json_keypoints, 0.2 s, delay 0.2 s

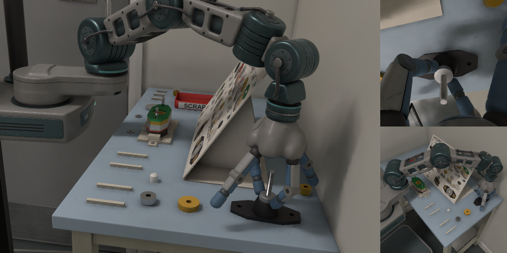R 594 -353 46, 0 0 -100, 43 -90 0, 28, tips 0 -24 157, 115 0 146, 0 23 157, -117 0 144. Base. Camera 395 -987 430, 6 93 -37, 100 -3 7
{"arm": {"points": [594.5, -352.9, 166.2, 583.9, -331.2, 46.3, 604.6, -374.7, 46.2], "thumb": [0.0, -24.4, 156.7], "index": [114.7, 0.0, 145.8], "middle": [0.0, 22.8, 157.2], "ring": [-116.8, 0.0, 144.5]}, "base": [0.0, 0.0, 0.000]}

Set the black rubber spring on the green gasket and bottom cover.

{"arm": {"points": [594.3, -352.8, 177.2, 586.8, -337.5, 57.2, 601.2, -367.7, 57.1], "thumb": [0.0, -21.1, 155.5], "index": [113.1, 0.0, 147.0], "middle": [0.0, 16.0, 154.0], "ring": [-114.4, 0.0, 145.6]}}
